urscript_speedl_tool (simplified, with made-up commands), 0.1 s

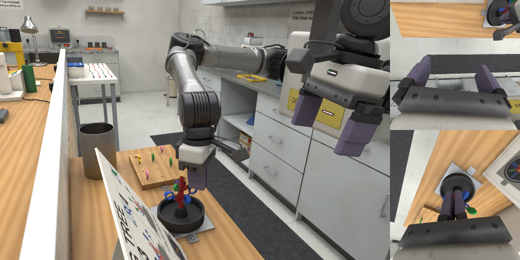R 20 338 531, 4 100 -2, -37 0 -93, 5. L 203 147 384, -17 99 0, -24 -4 97, 94. Camera 1306, 1 37 93, 100 -4 0

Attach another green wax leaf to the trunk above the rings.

right: speedl(in_tool([0.000, 0.000, 0.000, 0.00, 0.00, 0.00]), a=5)
right: rq_move(189)
left: speedl(in_tool([0.000, 0.000, 0.000, 0.00, 0.00, 0.00]), a=5)
left: rq_move(0)
